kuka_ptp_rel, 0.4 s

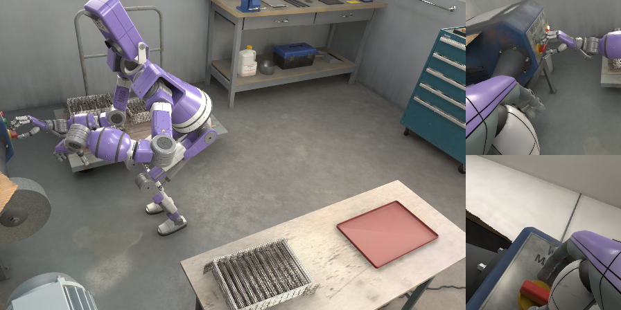R joints 48 -1 19 75 131 -46 -129, 652 -208 682, 94 28 -21, 20 6 98, 37, tips 15 22 124, 21 73 125, 4 74 125, -12 75 122. L joints 82 71 -35 109 -73 74 159, 470 247 795, -21 -15 -97, -58 81 0, 87, tips 15 4 125, 21 -98 126, 4 -98 125, -12 -98 122. Torso joints 218. Base. Camera 596 1495 1738, -46 -65 -60, -86 51 10

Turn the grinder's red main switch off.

R: PTP_REL {A1 0.97, A2 -0.11, A3 0.16, A4 -1.44, A5 -0.07, A6 -0.37, A7 -0.54}
R: GRIP(39.5)
R: SET_thumb({thumb_x 0.1, thumb_y -2.5, thumb_z 0.0})
L: PTP_REL {A1 0.02, A2 -0.06, A3 -0.02, A4 -0.08, A5 -0.02, A6 0.04, A7 -0.02}
L: GRIP(87.2)
